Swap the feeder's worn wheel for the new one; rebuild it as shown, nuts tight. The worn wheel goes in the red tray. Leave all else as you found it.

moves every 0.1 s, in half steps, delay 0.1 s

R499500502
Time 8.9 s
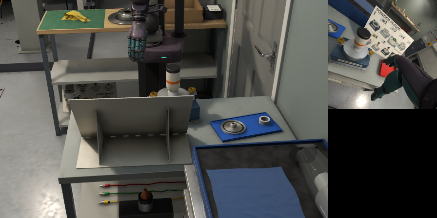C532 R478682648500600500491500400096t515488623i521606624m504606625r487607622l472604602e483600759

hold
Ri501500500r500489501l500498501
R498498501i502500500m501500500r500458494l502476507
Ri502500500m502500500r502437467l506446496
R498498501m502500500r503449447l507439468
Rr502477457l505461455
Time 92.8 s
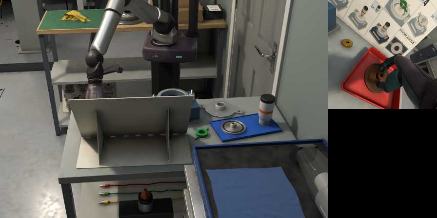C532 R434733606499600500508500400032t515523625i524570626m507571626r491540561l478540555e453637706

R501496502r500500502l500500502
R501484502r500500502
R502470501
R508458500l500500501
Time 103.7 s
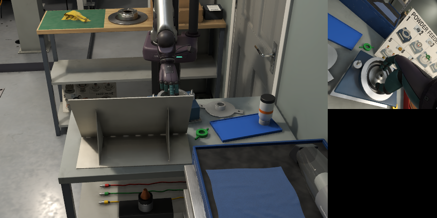C532 R510715615501600499509499400049t514515624i524579625m507579625r490540560l479539554e501612714

Rr500500502l500500502
Rm499500500r500500502
Rr500500502l500500502
R499490502r500500502l500500502
R499476502r500500502
R500456500
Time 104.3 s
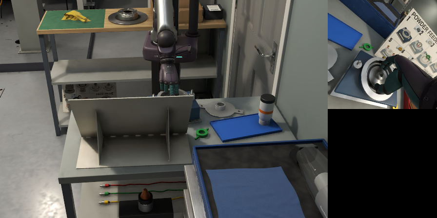C532 R510715615501600499509499400051t515514624i523580625m506580625r490540564l479539558e501612714

R502438499500496500500
R516428486500486500500
R539428463500472500500
R561448433500460500500
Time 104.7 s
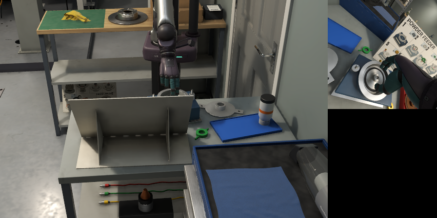C532 R511706614500600499511499401051t515514624i523580625m506580625r490540566l478539559e500610718

R575480412500456500500
R577516402500458500500
R576542400500460500500
R570564407500458500500
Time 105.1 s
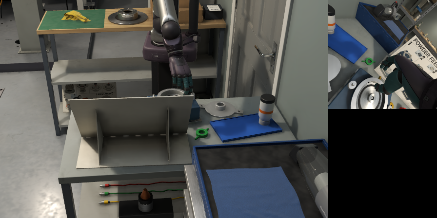C532 R522701601500600500534500406051t515514624i523580625m506580625r490540566l478539559e498616707

R564582413500454500500
R554596429498454499500
R543606445499460498500
R529598466499470498500
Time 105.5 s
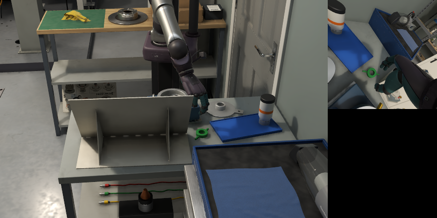C532 R534714585499600501557501418051t515514624i523580625m506580625r490540566l478539559e497635688

R515576481
R506546493498492499500
R502524499
R500512500
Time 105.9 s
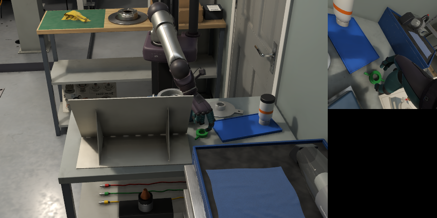C532 R538728580500600501568500427051t515514624i523580625m506580625r490540566l478539559e496648680

hold
hold
hold
hold
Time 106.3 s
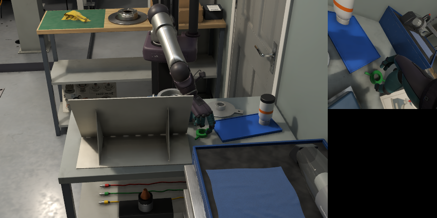C532 R538730580500600500568500427051t515514624i523580625m506580625r490540566l478539559e496650679

R499510504
R500520506
R500532506
R499530504
R497522503
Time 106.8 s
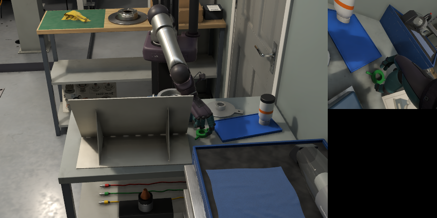C532 R538733580500600500568500427051t515514624i523580625m506580625r490540566l478539559e496651679

hold
hold
R499498502
hold
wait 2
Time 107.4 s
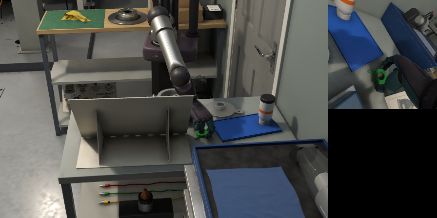C532 R538736581500600500568500427051t515514624i523580625m506580625r490540566l478539559e496652678

Rt500505500i500496500m500495500
hold
Rt500505500i500496500m500495500
Rt500501500i500496500m500495500
Rt500499500i500496500m501500500
Ri500496500
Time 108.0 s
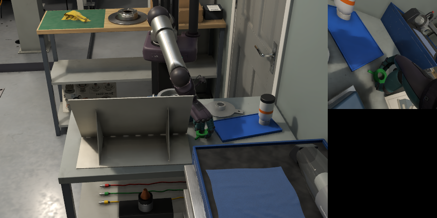C532 R538736581500600500568500427043t515517625i523575625m506575625r490540566l478539559e496652678

Rt500504499i500501500m500498499
Rt501512499i500498500m500494499r500500498l500500499
Rt501518497i499494499m499491498r500500497l501500497
Rt501518497i499492499
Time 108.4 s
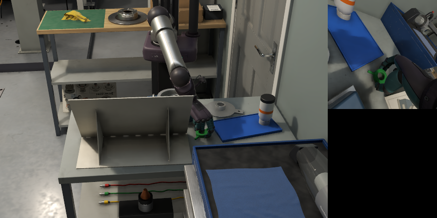C532 R538736581500600500568500427042t515517624i524574625m506575625r490540565l478539559e496652678

R498494501i499491498m500489497r500500497l501501497
R498484501r500500497l501501498
R499464504500502500500t501517496l500500498
R502440507500504500500r499500497l500500498
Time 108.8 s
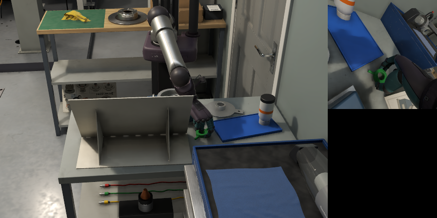C532 R538735580500600500568500427040t515518624i524573625m507574625r491540561l479540555e496652678

R502416515500510500500
R497396526500520500500t501518497m499491498r500501497l500501498
R483390541500532500500
R464394557500540500500
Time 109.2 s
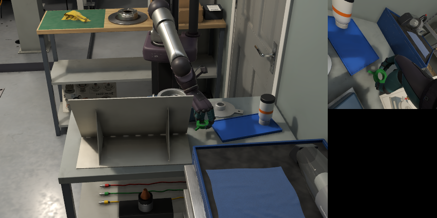C532 R539723582500600500564500423040t515518624i524573625m507574625r490540558l479540553e497643683

R443410568500546500500r499501499l500501499
R426428578500548500500
R416450585500550500500
R410472590502548501500m500490497r500501499
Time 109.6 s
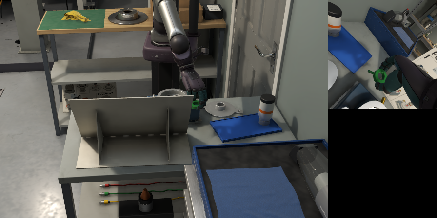C532 R531707592500600500543500410040t515518624i523573625m506574625r490541557l478541552e499624697

R414492591502544501500
R419510588502538501500
R435518576500530500500
R452520558499518502500
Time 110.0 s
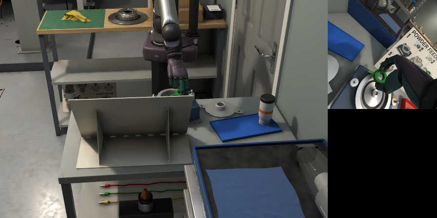C532 R517705608500600500517500401040t515518624i523573625m506574625r490542556l478542551e501613713

R472514536
R485508519502502501500
R494502509502502501500
hold
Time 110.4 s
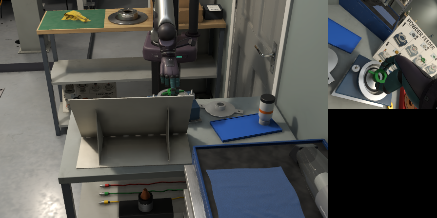C532 R510708615500600500509500400040t515518624i523573625m506574625r490542556l478542551e501610718

hold
Rt500518496r500501499
hold
hold
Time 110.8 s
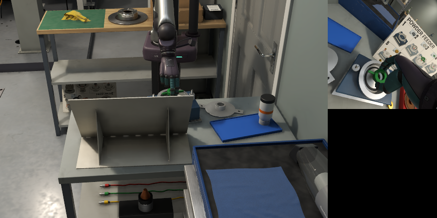C532 R510708615500600500508500400040t515518624i523573625m506574625r490542556l478542551e502610718

hold
hold
R500506500500498500500
R501514498499496502500
R501520498
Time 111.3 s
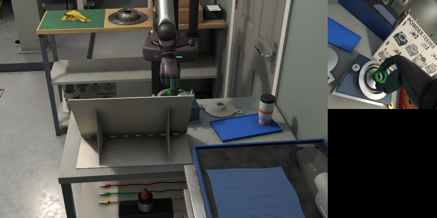C532 R511708615500600500509500400040t515518624i523573625m506574625r490543556l478542551e502610718

R500522500
R499522502
R497522503
R497522503
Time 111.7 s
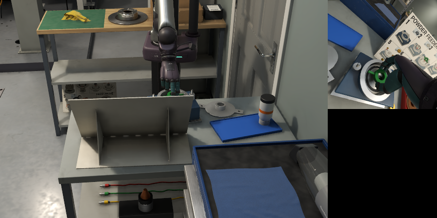C532 R511712615499600500510500401040t515518624i523573625m506574625r490543556l478542551e501611716

R498520501
R499512502
hold
hold
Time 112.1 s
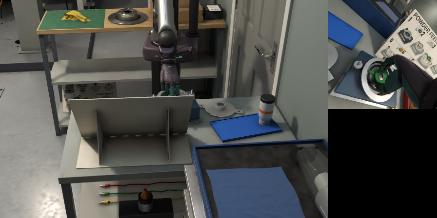C532 R511715615499600500510500401040t515518624i523573625m506574625r490543556l478542551e501612714

hold
hold
R499500502
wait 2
Rt500509499i500496500m500495499
Rt501500500i500500501m500499500
Rt500498500i500502500m500502500
Rt500496500i500504500m500504500
Rt500495500i500507500m500507500r500499502l500499502
Ri500506500r500497503l500499504
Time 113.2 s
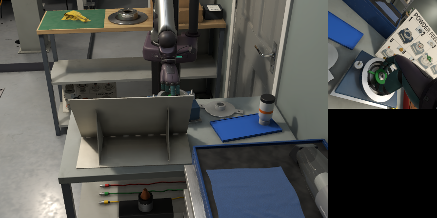C532 R511716615499600500510500401047t515515624i524576625m506577625r490543556l478542551e501612714

Rt500498500m500505500r500498506l500499503
Ri500502500m500505500r500499504l501499505
Rl501499504
Rm500506500r500500502l501499504
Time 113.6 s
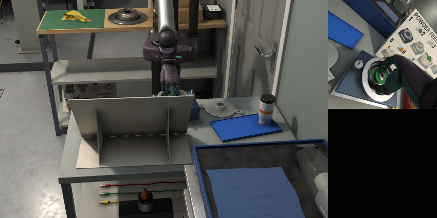C532 R511716615499600500510500401053t515512624i524581625m506578625r490540561l478540556e501612714

Rr500500502l500500502
Rm501507501r500500502
R498490499r500500502l500500501
R498476499m501507501r500500502
R506458502m500507500r500500502
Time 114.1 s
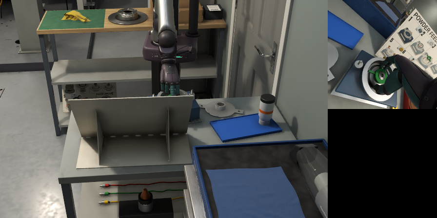C532 R511715615499600500510500400054t514512624i524581625m507580625r490540564l478539560e501612714

R514442508500504500500m500503500
R540432515500508500500m499497500
R574428519500516500500
R605444519501522498500m500496500
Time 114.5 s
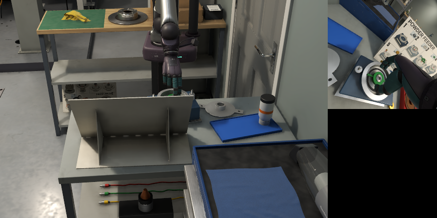C532 R514706616499600500507500400056t514512624i524581625m506584626r490540566l478539560e504609719

R626470516501528498500
R630506516500532500500
R628536515500536500500
R619560519498538499500
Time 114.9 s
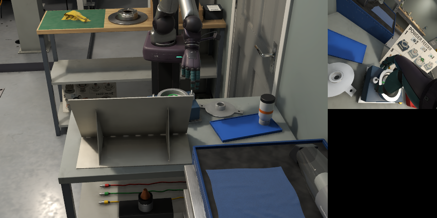C532 R535702619500600501491501400054t514512624i524581625m507581626r490540566l478539560e519609724

R609578524498540499500
R597588532498538499500
R585590537500536500500
R567580536500530500500
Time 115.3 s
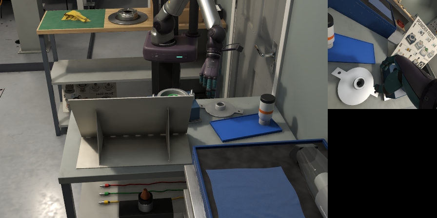C532 R554715622500600500469500405054t514512624i524581625m507581626r490540566l478539560e539616723

R547560527500520500500
R529536516
R514518508
R507508506
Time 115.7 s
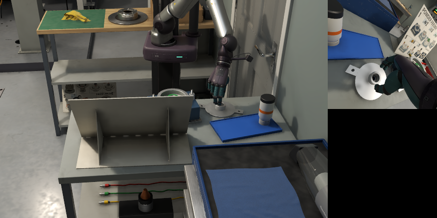C532 R562725626500600500458500409054t514512624i524581625m507581626r490540566l478539560e552624724

hold
hold
hold
R499508504
R499516504
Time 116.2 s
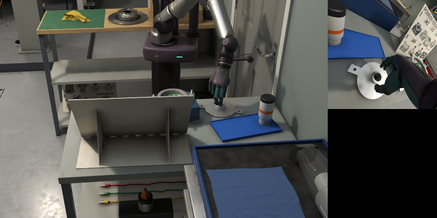C532 R563726627500600500458500409054t514512624i524581625m507581626r490540566l478539560e553625724

R499526504
R499530504
R497530503
R498526501
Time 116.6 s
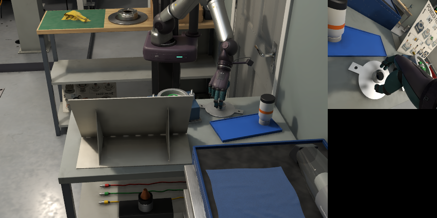C532 R563731627500600501458500409054t514512624i524581625m507581626r490540566l478539560e555626723

R498516501
hold
hold
hold
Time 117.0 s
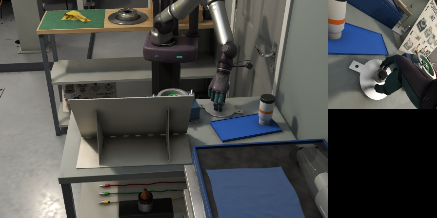C532 R563734627500600500458500409054t514512624i524581625m507581626r490540566l478539560e556628722

Rt501505500i500495500m500495500
hold
Ri500495500m500494500
Rt500504500i500495500m500494500
Rt500504500i500495500m500494500
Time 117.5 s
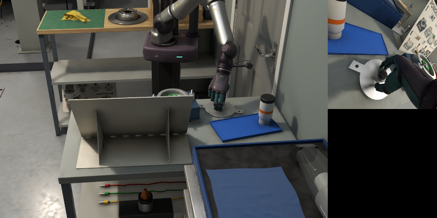C532 R563734627500600500458500409045t515516624i524577625m507576626r490540566l478539560e556628722

Rt500504500i500495500m500499500
Rt500504500i500495500
Rt500505499i500497499m500496498
Rt501516497i499492498m499489497r500500498l501500498
Rt502522494i498489497m499487496r500500497l501500497
R499496502
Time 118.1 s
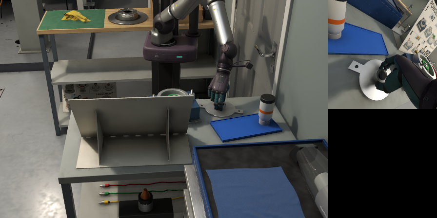C532 R563734627500600500458500409037t515520624i524572625m506573625r490540565l479539559e556628722

R499486502t502522495i499489498m500488497r500500497l501500497
R501472502500502500500t502525494i499487497m500486496r500500497
R507442504498506499500t501523494i499488497m500487496l500500498
R513414507498510499500t501527492i498487496m500486495r500500497l500500498
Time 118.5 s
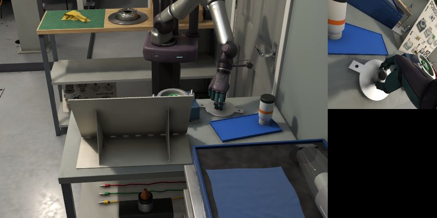C532 R563733627500600501458500409036t516521624i524571625m506572626r490540561l479539556e556628723

R508386508500510500500t502530491i498485496m500485495l500500498
R496370507500506500500t502531490m499484494r500501497l500501498
R467368500500498500500l500501498
R440376493500488500500
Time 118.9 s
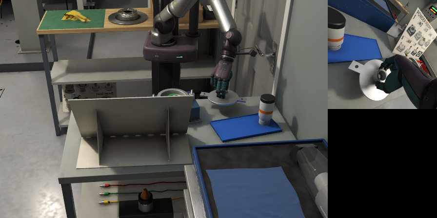C532 R565716628500600500453500412035t515521624i524570625m506572626r491540558l479540553e551621728

R409398484500476500500r499501499l500501499
R388422479500468500500
R375448473500460500500
R369468470500456500500r500501499l500501499
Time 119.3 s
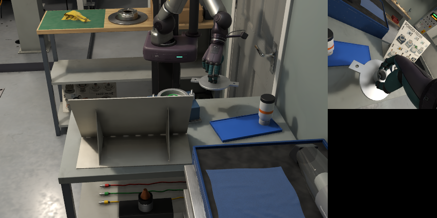C532 R552698626500600500463500407035t515521624i524571625m506572626r490541557l478541552e537612731

R366486467500454500500
R364502466500454500500
R368516468498456499500
R378524470498462499500
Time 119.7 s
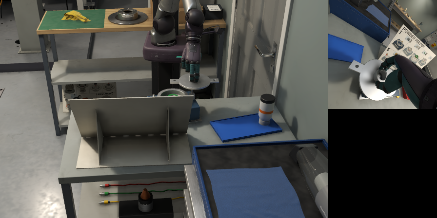C532 R530695620500600501489501401035t515521624i524571625m505572626r490542556l478542551e520607728

R403524477498474499500
R431518486498484499500
R462510494
hold
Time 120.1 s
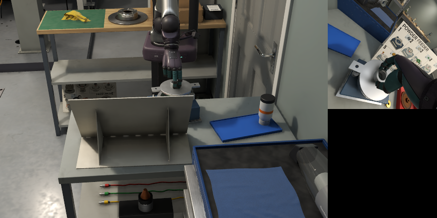C532 R512700615500600500507500400035t515521624i524571625m505572626r490542556l478542551e506608722

hold
hold
hold
hold
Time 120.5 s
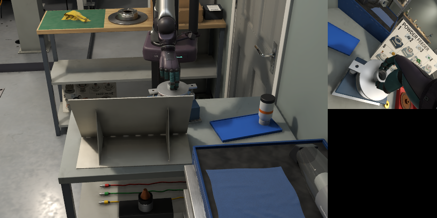C532 R510701615500600500508500400035t515521624i524571625m505572626r490542556l478542551e505608721

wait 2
R499502502499498502500
R501508502499496502500
R501516502
R499520502
R499522504
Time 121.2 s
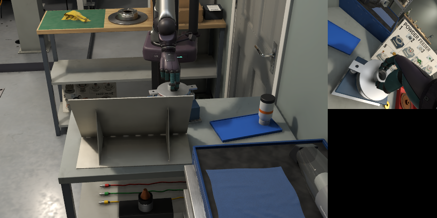C532 R510702615499600500510500400035t515521624i524571625m505572626r490542556l478542551e505609720

R499522504
R499520504
R499518502
hold
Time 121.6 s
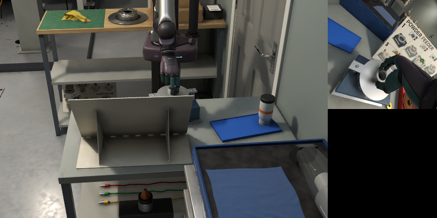C532 R511707615499600500510500400035t515521624i524571625m505572626r490542556l478542551e505610718

hold
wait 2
R497500503t500516497i499492499m500492498
Rt501500500i500499500m500499500
Rt500498500i500502500m500502500
